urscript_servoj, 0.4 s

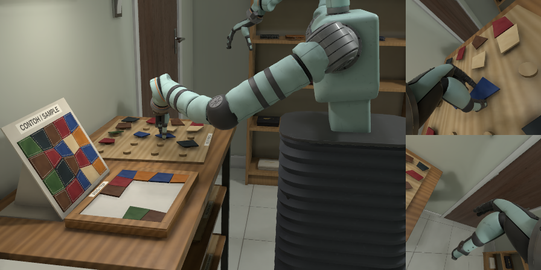R joints 32 142 -25 140 102 -51 90, 361 -377 274, 0 0 -100, 91 -42 0, 81, tips 13 -10 103, 18 89 104, 3 90 105. L joints 59 19 -42 70 79 -72 2, 568 -12 25, 0 0 -100, -48 88 0, 20, tips 13 -15 104, 13 -58 105, 6 -36 60. Torso joints 250. Base. Camera 146 1393 486, 19 -93 -30, -98 -20 0
servoj([0.5574, 2.4734, -0.4419, 2.4387, 1.7834, -0.8918, 1.5738]) # right
rq_move(0) # right
set_thumb([0.013, -0.010, 0.103]) # right
set_index([0.018, 0.089, 0.104]) # right
set_middle([0.003, 0.090, 0.105]) # right
servoj([1.0270, 0.3376, -0.7397, 1.2155, 1.3794, -1.2562, 0.0352]) # left
rq_move(193) # left
set_thumb([0.013, -0.015, 0.104]) # left
set_index([0.013, -0.058, 0.105]) # left
set_middle([0.006, -0.036, 0.060]) # left
set_torso([0.250])
set_base([0.000, 0.000, 0.0000])

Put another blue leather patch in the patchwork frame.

servoj([1.0361, 0.3559, -0.7358, 1.2509, 1.3959, -1.2861, 0.0683]) # left
rq_move(240) # left
set_thumb([0.013, -0.023, 0.103]) # left
set_index([0.014, -0.050, 0.104]) # left
set_middle([0.006, -0.036, 0.057]) # left
set_base([0.000, 0.000, -0.0001])
